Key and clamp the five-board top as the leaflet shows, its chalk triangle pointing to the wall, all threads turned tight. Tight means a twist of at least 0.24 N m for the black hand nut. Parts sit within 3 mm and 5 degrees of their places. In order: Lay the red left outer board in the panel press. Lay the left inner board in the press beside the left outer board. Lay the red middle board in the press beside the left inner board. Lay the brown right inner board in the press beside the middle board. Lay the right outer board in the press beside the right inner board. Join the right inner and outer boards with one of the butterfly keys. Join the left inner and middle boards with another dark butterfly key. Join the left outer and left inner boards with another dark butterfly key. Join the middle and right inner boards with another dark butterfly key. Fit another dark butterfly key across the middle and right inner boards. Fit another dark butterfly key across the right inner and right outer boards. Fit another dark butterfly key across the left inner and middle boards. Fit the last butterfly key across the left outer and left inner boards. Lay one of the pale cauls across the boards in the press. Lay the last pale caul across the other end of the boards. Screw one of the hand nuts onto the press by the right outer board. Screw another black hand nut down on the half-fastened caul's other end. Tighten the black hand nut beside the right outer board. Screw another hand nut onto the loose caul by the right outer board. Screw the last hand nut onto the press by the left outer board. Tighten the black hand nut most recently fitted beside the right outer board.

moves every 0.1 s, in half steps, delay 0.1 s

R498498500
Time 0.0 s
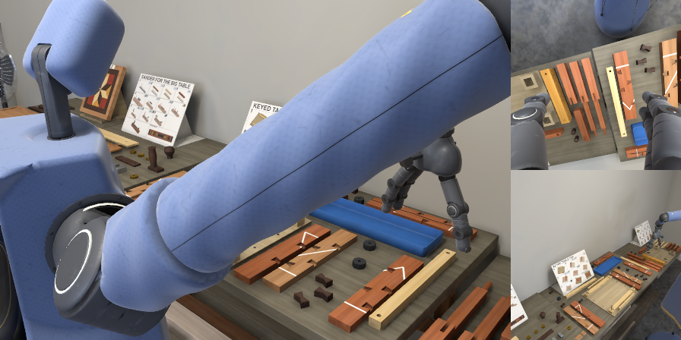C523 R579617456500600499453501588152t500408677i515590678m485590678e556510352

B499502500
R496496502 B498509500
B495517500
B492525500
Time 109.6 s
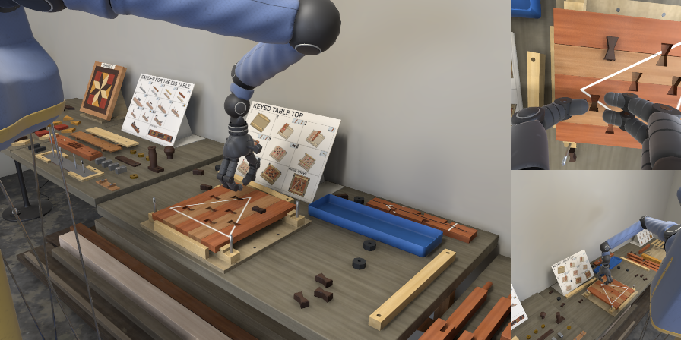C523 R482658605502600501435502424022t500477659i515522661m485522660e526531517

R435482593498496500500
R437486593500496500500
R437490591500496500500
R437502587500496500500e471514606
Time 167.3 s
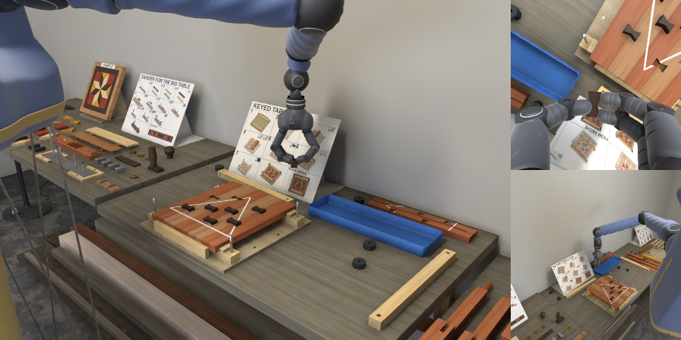C523 R522646610500600495401500510010t500482659i515516661m485514660e528520515

R386540480500428500500
R390542480500430500500
R392544479500430500500
R402542481500436498500
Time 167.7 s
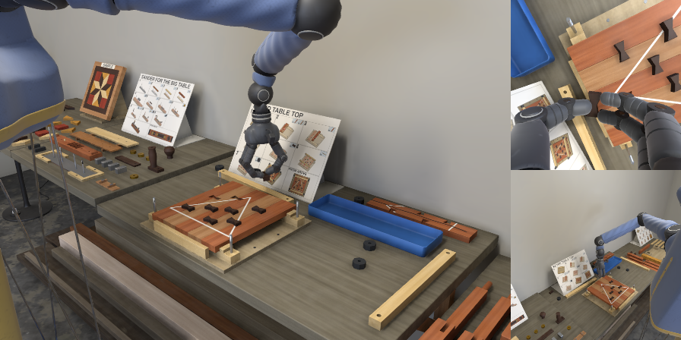C523 R497656606504600496411501455010t500482659i515516661m485514660e527525520

R416540483500448498500
R442532489500464500500
R466520492500480502500
R486508496502492502500
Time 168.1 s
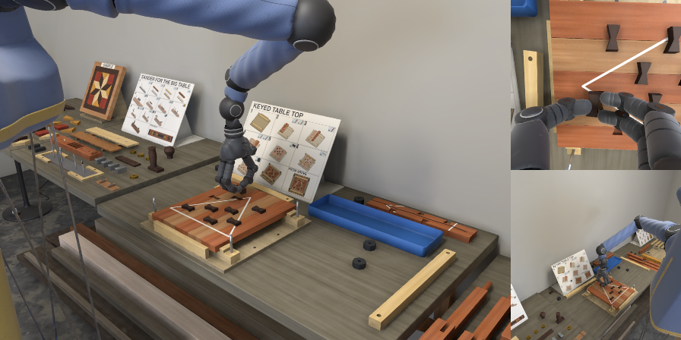C523 R482665603506600497432502427010t500482659i515516661m485514660e526530524

R494500498502498500500t500508495i500492496m500496498
hold
hold
hold
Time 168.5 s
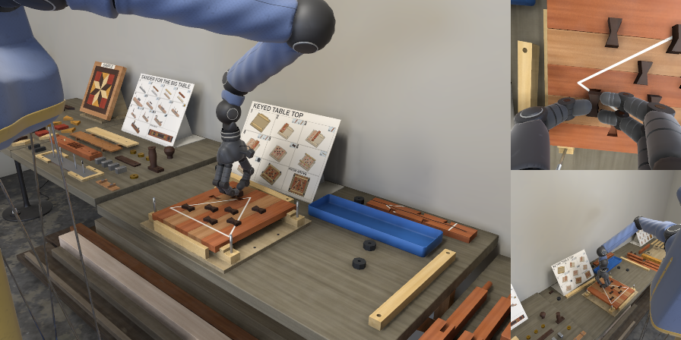C523 R481666603506600498434502425010t500482659i515516661m485514660e526530524

hold
hold
R500498500
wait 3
R498504498498496502500
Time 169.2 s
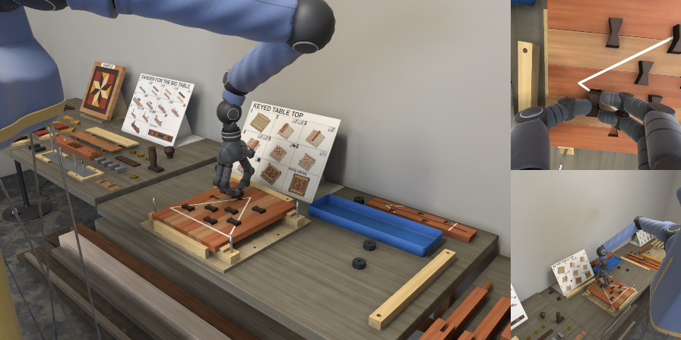C523 R481666603506600498434502425010t500482659i515516661m485514660e526530524

R498512498498492504500
R498514498498496502500
R498512498
R496508500
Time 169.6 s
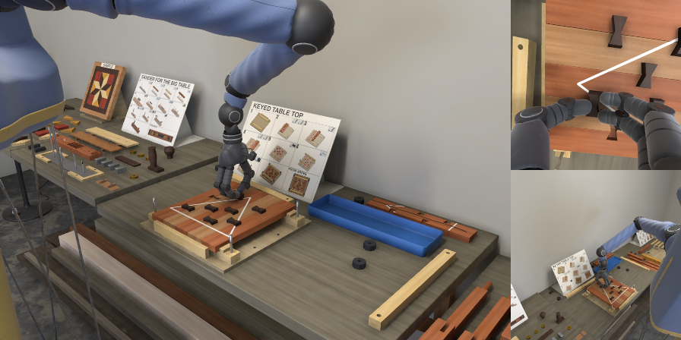C523 R481669603504600496436500423010t500482659i515516661m485514660e525532525

R496508500
hold
hold
hold
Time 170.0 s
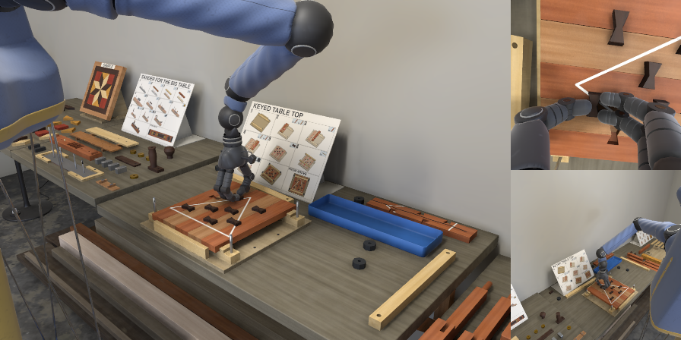C523 R481670603504600496436500423010t500482659i515516661m485514660e525532525

Rt500504497i500496498m500498499
Rt500500501i500499500m500499500
Rt500498500i500502500m500502500
Rt500497500i500503500m500503500
Rt500495500i500505500m500505500
Rt500496500i500505500m500506500
hold
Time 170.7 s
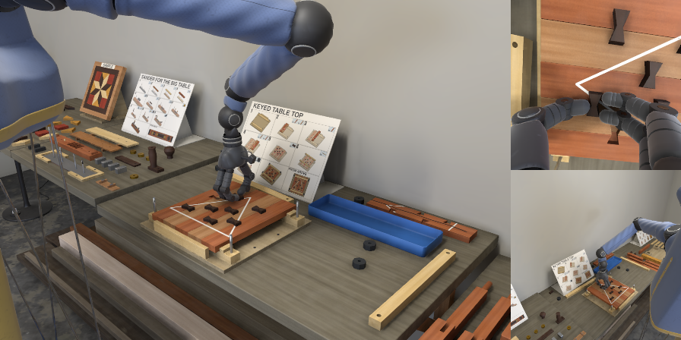C523 R481670603504600496436500423019t500477659i515520661m485518660e525532525

hold
hold
hold
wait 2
R498484502500502500500e502490502
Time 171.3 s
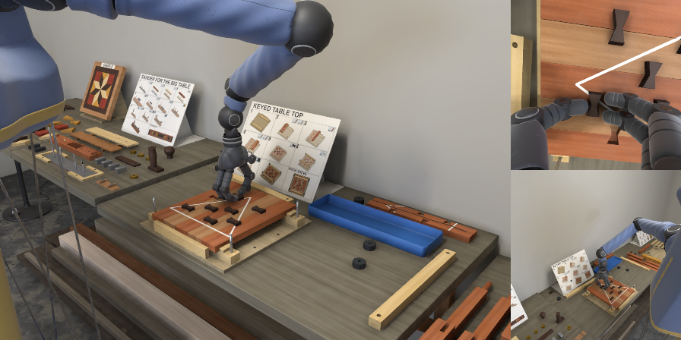C523 R481670603504600496436500423022t500477659i515522661m485521660e525532525

R498470510500508500500
R496456530500522500500
R495446552500538502500
R493444576498554504500
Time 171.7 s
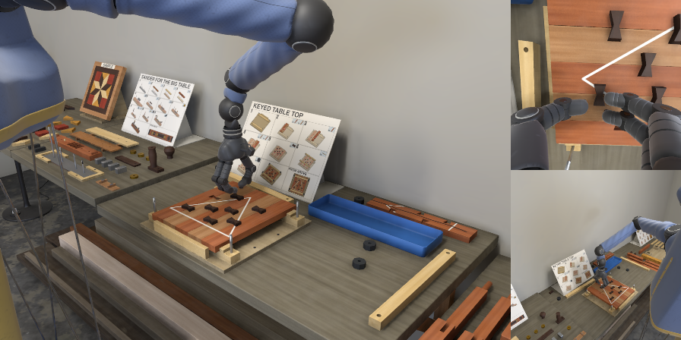C523 R481660612502600496420499440022t500477659i515522661m485521660e525530529

R493448592498566504500
R493450600500572504500e489496564
R493452602500574504500
R493452600502572504500
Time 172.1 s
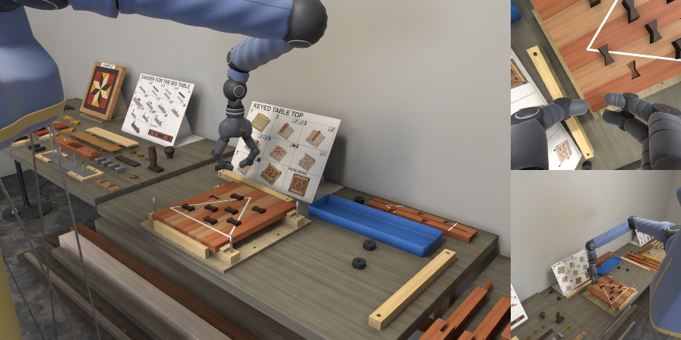C523 R480651632497600497401496484022t500477659i515522661m485521660e523529543

R493454596502572504500
R493454598502574502500
R493456602504576502500
R491460600504574502500e479502558
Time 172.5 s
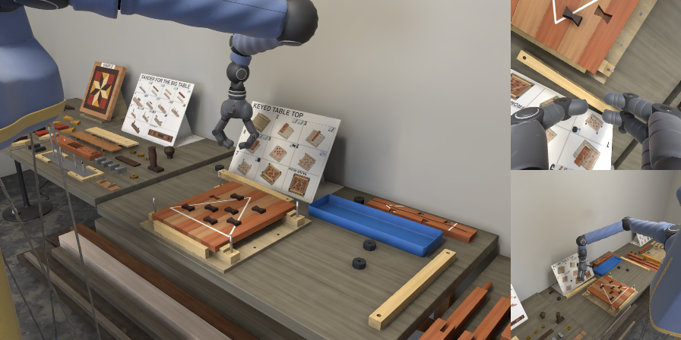C523 R479642655493600502409493541022t500477659i515522661m485521660e519530555

R491462598504572500500e477494564
R491464598504572500500e477480566
R491464598506574500500e475466572
R493464600506574498500e469468576
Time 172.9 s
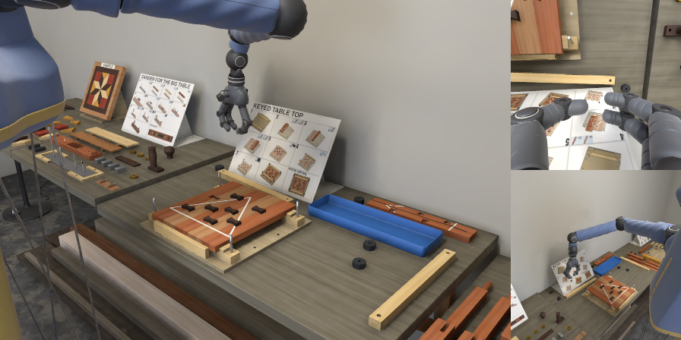C523 R478634678495600508446491584022t500477659i515522661m485521660e513526571

R493466598506574496500e461488579
R491470598506574496500e455502577
R489480596504574496500e447488585
R491500590504568496500e441488589
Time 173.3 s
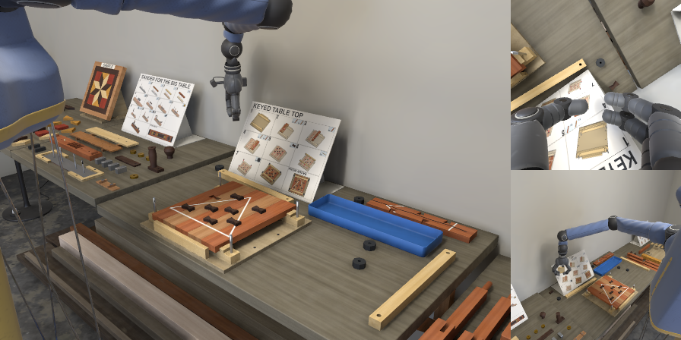C523 R477629700502599511500489599022t500477659i515522661m485521660e504522589

R493522582504560496500
R495558560504546496500
R495588544504534496500
R496604532504526496500
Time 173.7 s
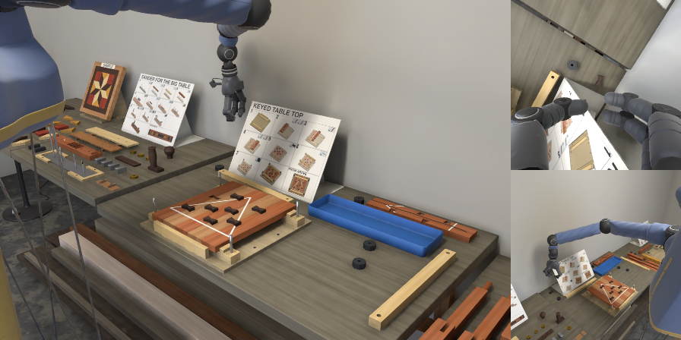C523 R476641715508599510536487592023t500477659i515522661m485521660e490529604

R496610524502522496500e439562543
R496610522502520496500
R498606520504518496500
R502594510504514496500
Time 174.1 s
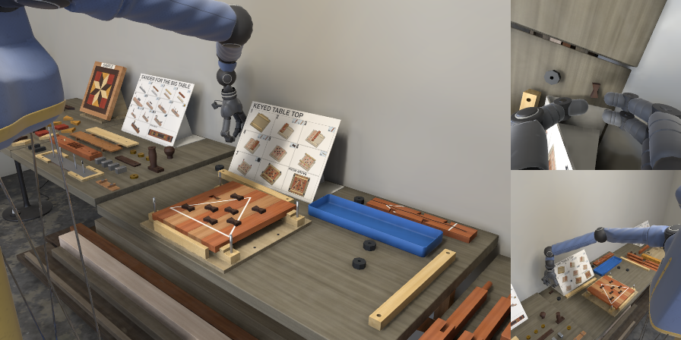C523 R476665722511599509551487585023t500477659i515522661m485521660e477542612

R508570500502510496500
R510542492502506498500
R506520488
R506504492502500498500
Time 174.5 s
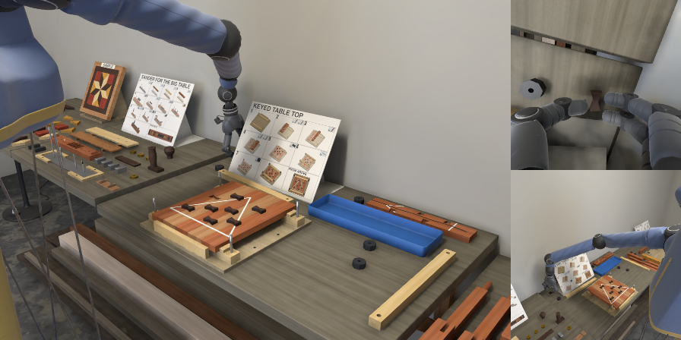C523 R478676721512599509556486582023t500477659i515522661m485521660e472548613

hold
hold
R496498498
hold
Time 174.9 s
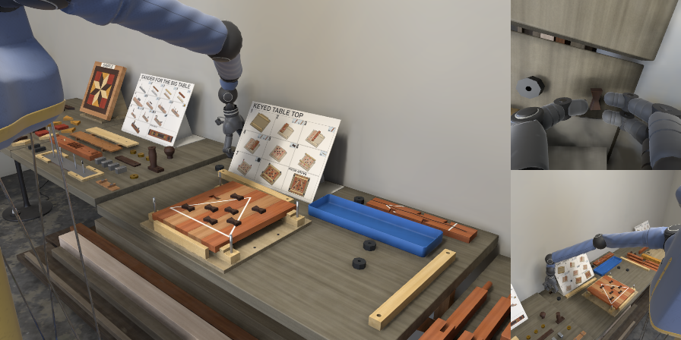C523 R478677721513599509555485582023t500477659i515522661m485521660e472549613

hold
R498496496
hold
hold
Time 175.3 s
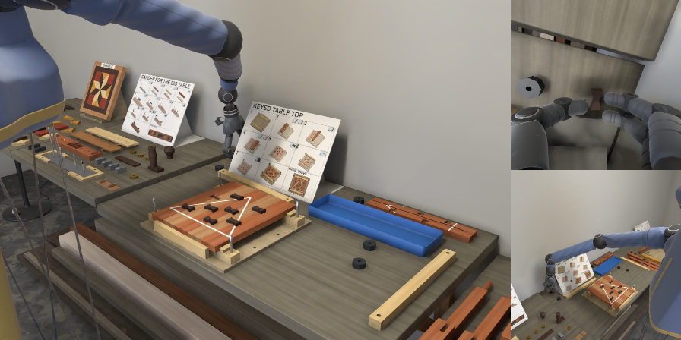C523 R478677721513599509555485582023t500477659i515522661m485521660e473549613

hold
R500502500
R504508502500502500500
R506510504
R504510504
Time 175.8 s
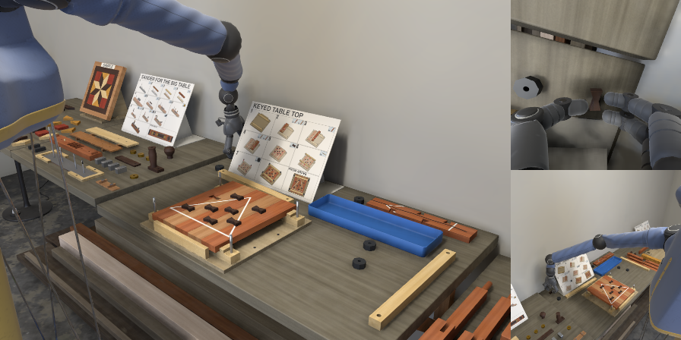C523 R479678722513599509556485581023t500477659i515522661m485521660e470550614

R502514500
R498518498t500506500i500495500m500495500
R498512498t500507500i500494500
R498500498m500495500
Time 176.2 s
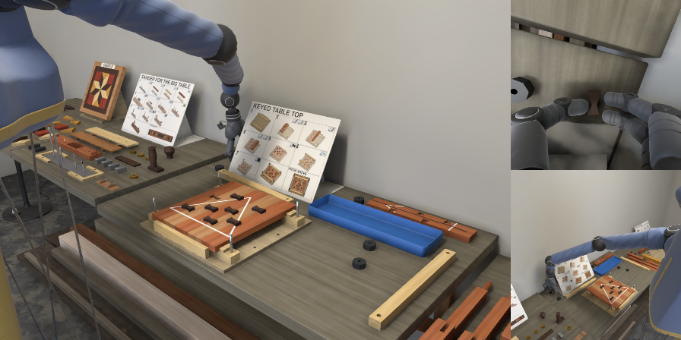C523 R480683722513599509556485581018t500479659i515520661m485519660e468552615

Rt500504500i500494500m500495500
Rt500502498i500497498m500497499
Rt500509494i500491495m500492496
Rt500515488i500487491m500488492
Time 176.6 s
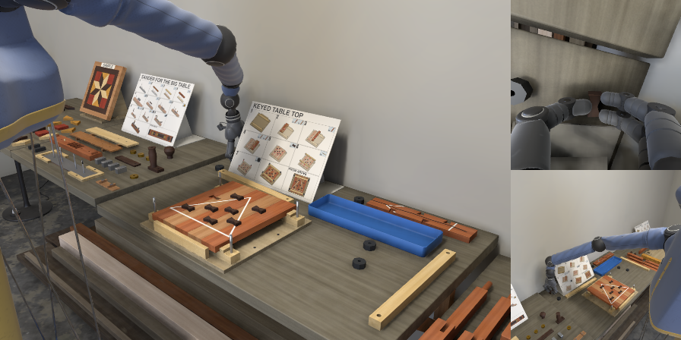C523 R480683722513599509556485581011t500482659i515516661m485515660e468552615

Rt500516489m500488493
Rt500517489i500486493m500487493
Rt500513492i500489496m500490496
Rt500512492i500490496m500491496
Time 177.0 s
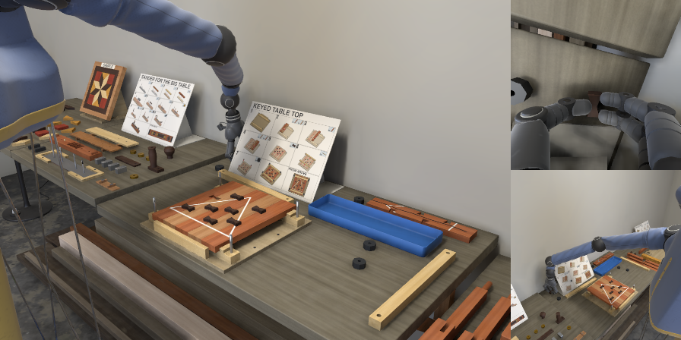C523 R480683722513599509556485581011t500482659i515515660m485515660e468552615

Rt500512493i500491496
Rt500511493i500492496m500492496
Rt500510494
R496492498i500493497m500493497
R492486498
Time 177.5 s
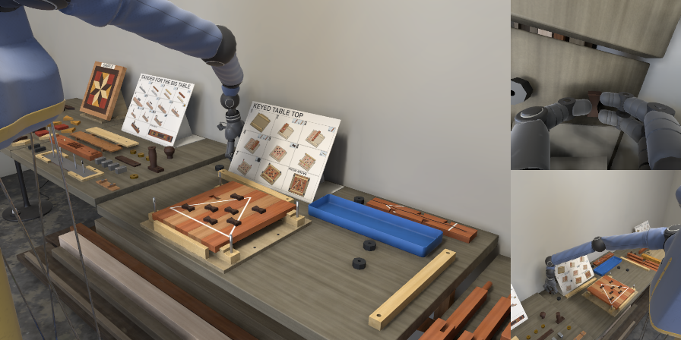C523 R480682722513599509556485581011t500482659i515515660m485515660e468552615

R488474498
R482464498t500509494
R480450498500498500500
R478436496500492500500m500494497
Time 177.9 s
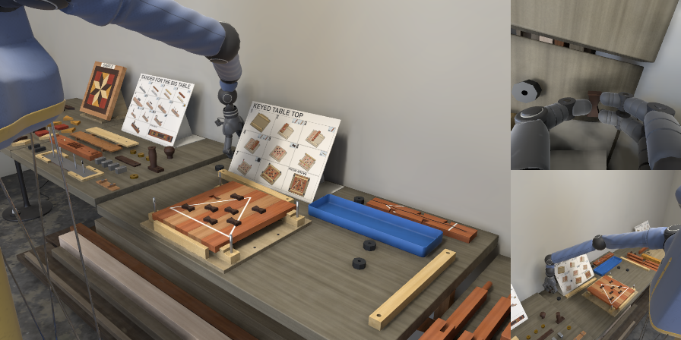C523 R477675722513599510555485582011t500482659i515515660m485515660e472549613

R482418488498486500500t500510494m500493497
R486400480498480502500t500511493i500492496m500492496
R492390470498478502500t500512492i500491496e552442475
R495386462498474502500m500491496e554438473
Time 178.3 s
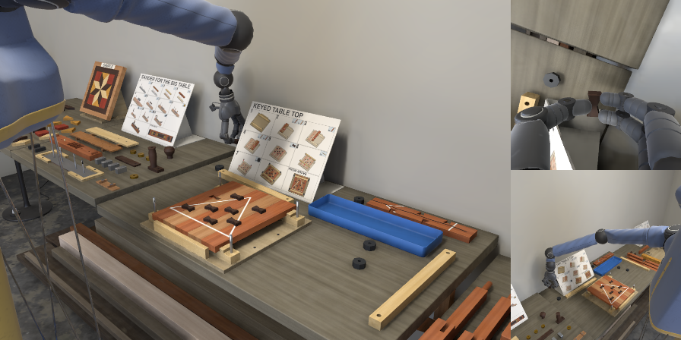C523 R474655718512599512544484589011t500482659i515515660m485515660e485538607

R493394454496468502500e554444463
R491410444496460502500
R491440428496448502500
R491470410496436502500
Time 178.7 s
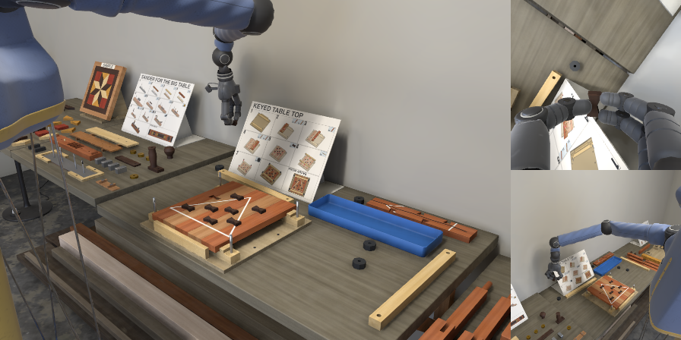C523 R473636706508599514514485598011t500482659i515515660m485515660e499527594

R491496400496430502500
R491512394496426500500e549488427
R489520392496422500500
R487520394494422500500
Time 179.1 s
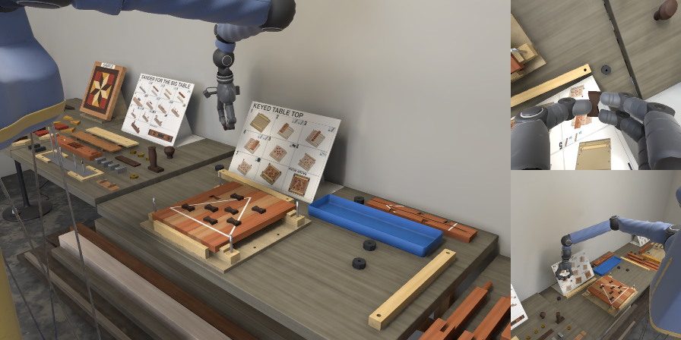C523 R471637683501599514459488590011t500482659i515515660m485515660e511524576

R487524392494422500500
R489526394496424500500
R489528392498424500500
R489528392498424500500e525494438
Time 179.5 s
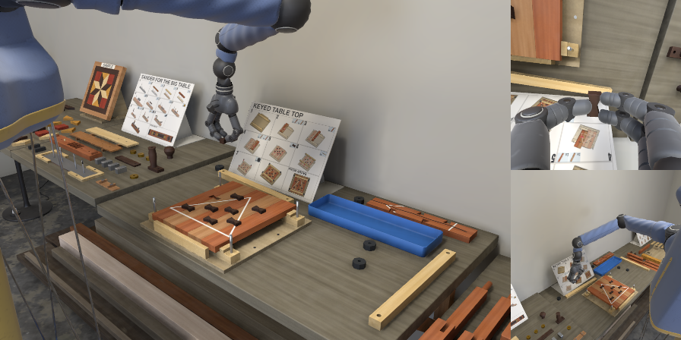C523 R468643660495599510415491552011t500482659i515515660m485515660e518523560

R489530392498422500500
R487530396498424498500
R487534394498424498500
R487536394498426498500
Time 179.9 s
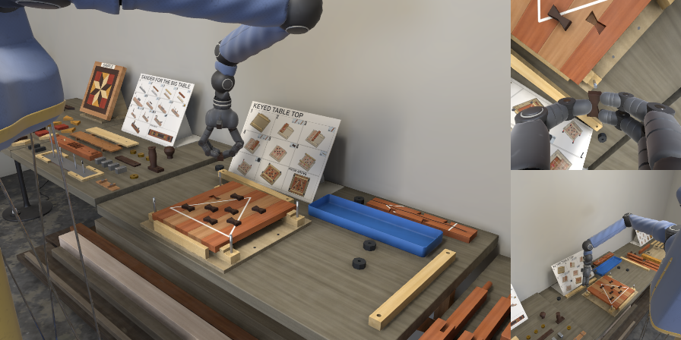C523 R466651636492600505400492495011t500482659i515515660m485515660e523523547

R489538394500424498500e511502450
R489538396500426498500e511498452
R489538406500432498500e509502456
R489538418500442498500
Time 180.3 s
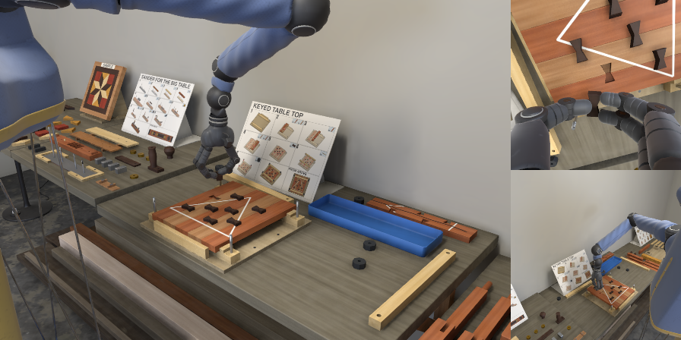C523 R464660613493600500418494443011t500482659i515515660m485515660e525523537

R491528444500462500500
R494520468500478500500
R498508486500490500500i500492497m500492496
Rt500511493i500493497m500493496
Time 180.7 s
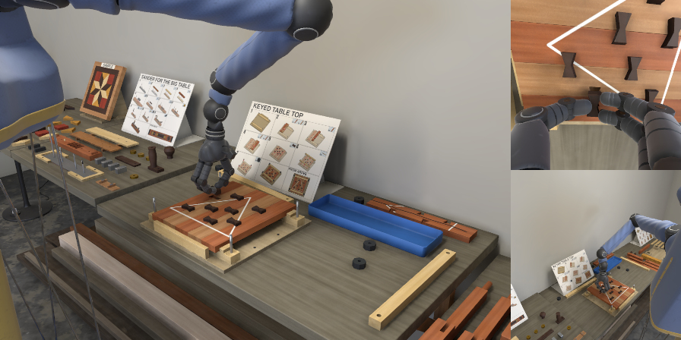C523 R463665605493600499432494427011t500482659i515515660m485515660e526525533

Rt500509494i500495498m500494497
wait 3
R498498500
R498498502
hold
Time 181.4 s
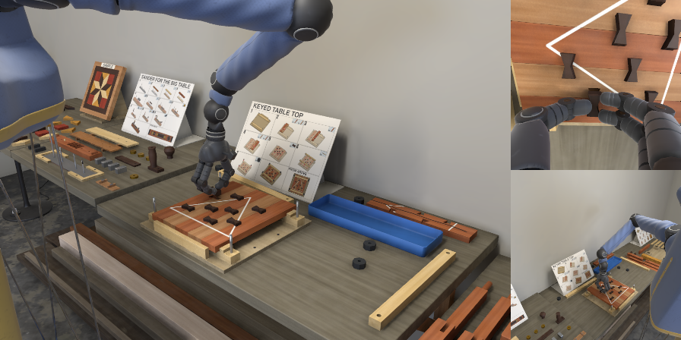C523 R463665605493600499432494427011t500482659i515515660m485515660e526525533

hold
hold
R498506498498496500500
R498516498496494500500
R496516498496496500500
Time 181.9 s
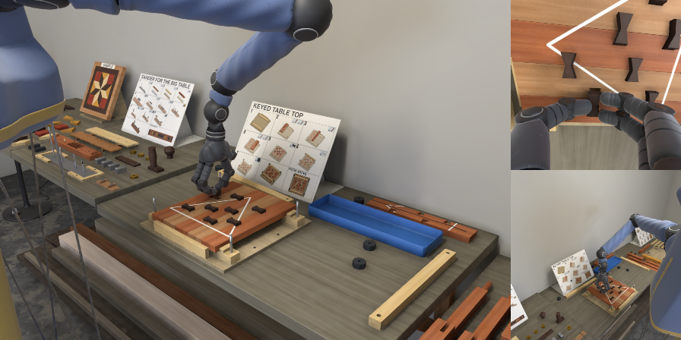C523 R463667605493600498433493426011t500482659i515515660m485515660e525526535

R496512498
R498510500
R498508498
Rt500510493i500494497
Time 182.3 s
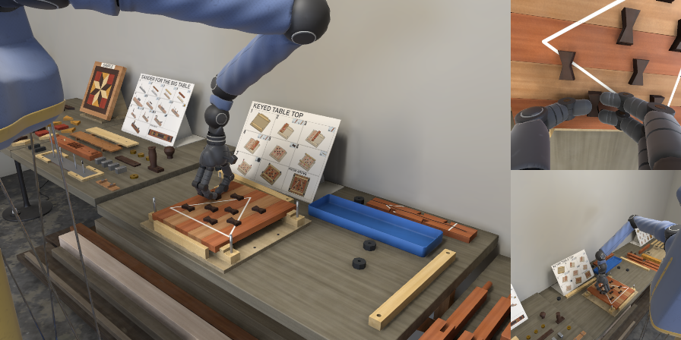C523 R463670605493600496434492425011t500482659i515516661m485515660e525527536

Rt500509494i500494498
Rt500510493i500493497m500493497
Rt500509494i500494498m500494497
Rt500507495i500496498m500496498
Rt500502498i500499499m500498499
Rt500499500i500501500m500501500
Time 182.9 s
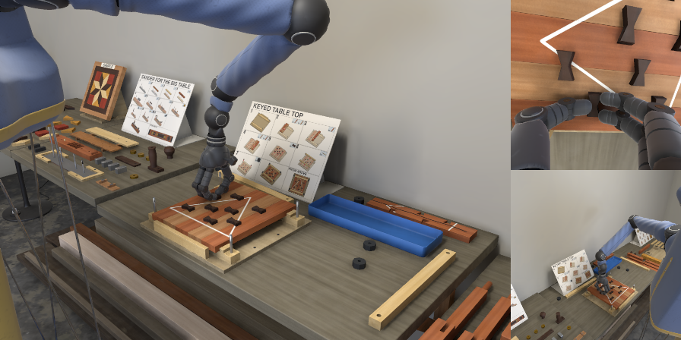C523 R463671605493600496434492425011t500482659i515516661m485515660e525527536

Rt500498500i500502500m500502500
R498498500t500496500i500504500m500504500
Rt500495500i500505500m500505500
Rm500505500
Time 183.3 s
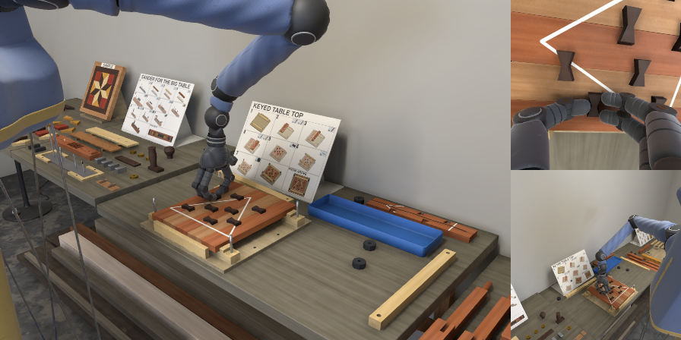C523 R463671605493600496434492425018t500478659i515519661m485518660e525527536

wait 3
Rt500501500i500500499
hold
hold
R498480498
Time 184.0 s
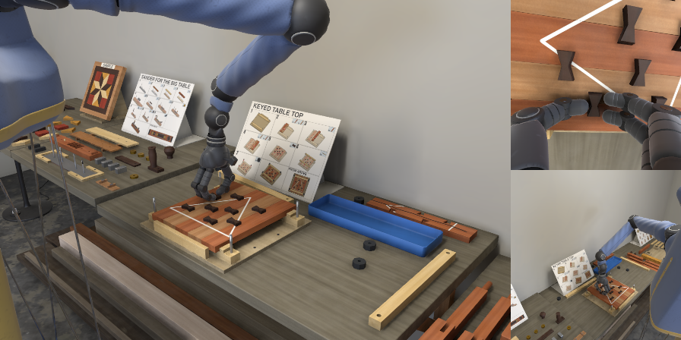C523 R463671605493600496434492425022t500477659i515521660m485521660e525527536

R496460498502500498500
R496436498504500494500e506472488
R496422498504500490500e508464490
R496432500504500490500
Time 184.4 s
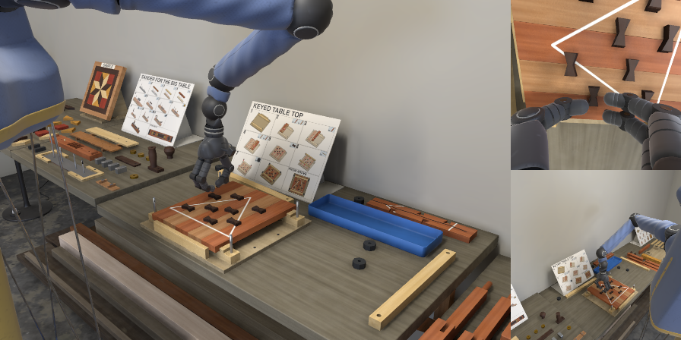C523 R463658605497600499434497425022t500477659i515521660m485521660e526521533

R496454500502500494500
R498476500500500496500
R498492500
hold
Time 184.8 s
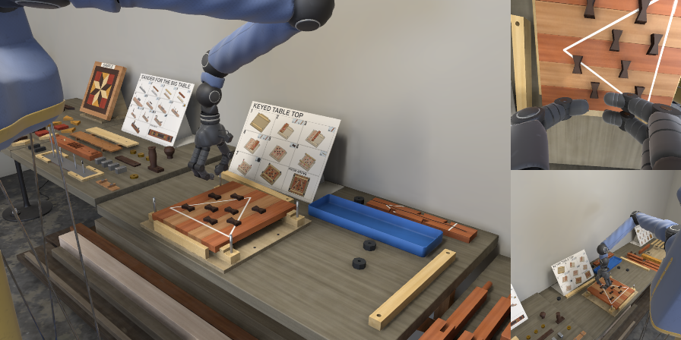C523 R463652605500600500434500425022t500477659i515521660m485521660e526519533

hold
Rt500499500
Rt500492507i500508507m500508507
Rt500473517i500529518m500529518
Rt500448520i500547520m500547520
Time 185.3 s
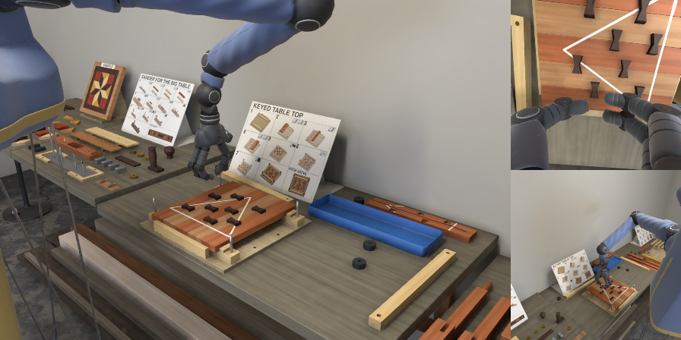C523 R463652605500600500434500425040t500468667i515530668m485531669e526519533

Rt500443511i500554511m500554511
Rt500461502i500538502
Rt500478496i500520498m500521497
Ri500512497m500511497
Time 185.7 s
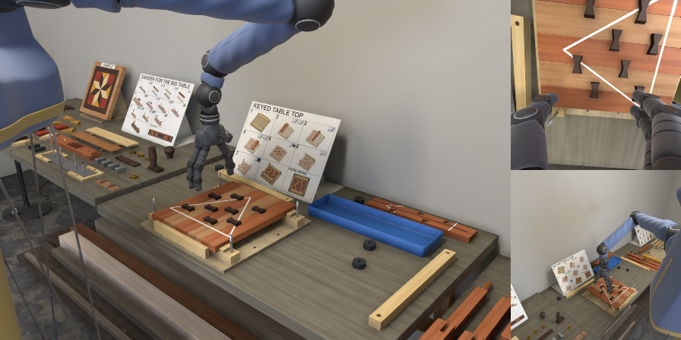C523 R463652605500600500434500425145t500414679i515582680m485582680e526519533

Ri500507498
R498496500t500503499i500498499m500498499
R502490506t500512500i500488500m500488500
R508486514t500512500i500488500m500488500
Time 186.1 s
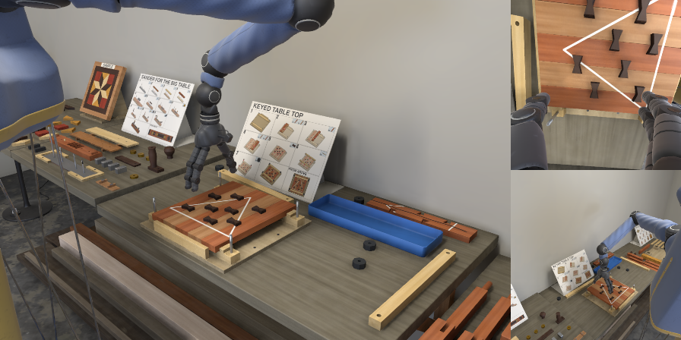C523 R463652606500600500434500425152t500411677i515586678m485586678e526519533

R522486534500502500500t500511500i500489500m500489500
R539490557500504500500t500508500i500489500m500489500
R551500575500506498500t500506500i500489500m500489500e494496534
R559510587500508498500t500506500i500489500m500489500e491500546
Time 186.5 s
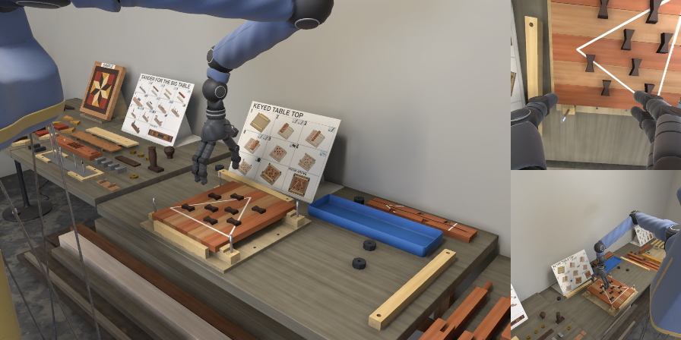C523 R470650615500600500432500427123t500425677i515571678m485571678e526518538

R563518595500508498500t500506500i500489500m500489500e487506554
R563522593500506498500t500507500i500489500m500489500e485512554
R559526589502506498500t500508500i500489500m500489500e481518558
R555534583502506498500t500509500i500488500m500488500e479520558
